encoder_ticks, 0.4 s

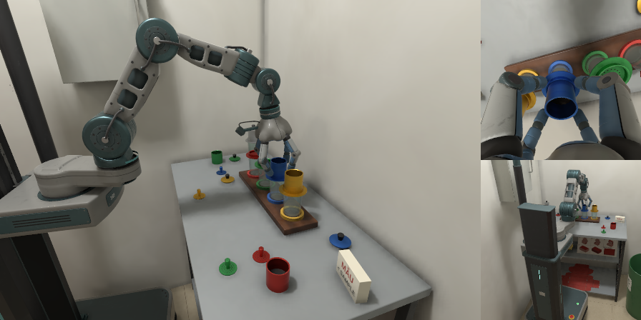R joints 14 -16 28 91 1 52 -38, 686 -26 150, 16 -1 -99, 77 63 12, 70, tips 0 -45 157, 44 0 158, 0 45 158, -44 0 158. Torso joints 586. Camera 453 -749 486, 14 91 -39, 99 -17 -3
2202,1870,2362,3084,2063,2639,1619,70,0,-45,157,44,0,158,0,45,158,-44,0,158,586

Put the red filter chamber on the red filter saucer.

2199,1878,2347,3054,2062,2691,1623,71,0,-45,157,45,0,158,0,45,158,-45,0,157,586
